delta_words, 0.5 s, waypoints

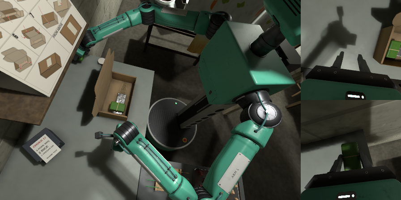R -309 817 663, -49 87 10, 20 0 98, 53. L -5 736 111, -18 98 2, 14 0 99, 45. Base. Camera 876, 20 88 42, 97 -23 0

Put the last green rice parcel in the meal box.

R right 175 up 57 away 48 ccw 1 close 4 L left 1 B500500500
